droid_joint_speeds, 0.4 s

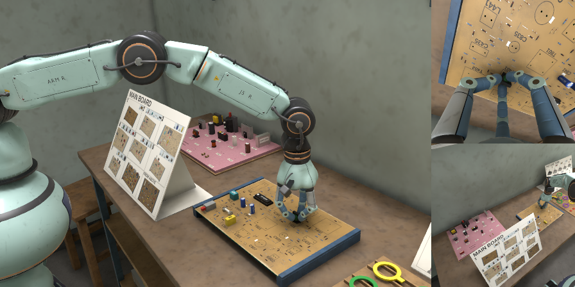R joints 33 70 49 3 57 -127, 558 -373 58, 0 0 -100, -3 100 0, 12, tips 0 -11 144, 14 6 146, -15 7 146. Torso joints 311. Base. Camera 3 -1005 626, 44 80 -40, 85 -52 -9

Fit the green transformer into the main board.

[0.00, 0.03, -0.02, 0.00, -0.02, 0.00, 1.00, 0.000, 0.000, 0.000, 0.000, 0.000, 0.000, 0.000, 0.000, 0.000, 0.000, 0.000, 0.000, 0.000]
